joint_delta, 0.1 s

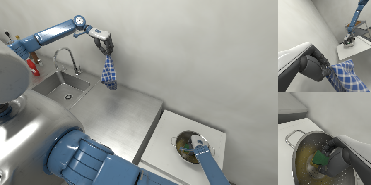R joints 18 76 -56 94 40 -17 41, 613 -586 63, 6 1 -100, 99 9 6, 48, tips 21 30 177, 34 99 178, 9 100 179, -14 58 92, -31 55 83. L joints 77 49 -68 81 124 -63 -55, 815 205 507, 6 -34 -94, -21 91 -34, 1, tips 25 -45 177, 35 -69 178, 11 -67 176, -15 -61 80, -31 -60 72. Torso joints 637. Camera -10 -437 1149, 63 29 -72, 45 -89 3

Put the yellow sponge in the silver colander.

R491491506491485502507499t500500499i500503500m500503499r500500501l500500500 L500494498496494499496499t500465488i494515493m496512493r500500500l501501500
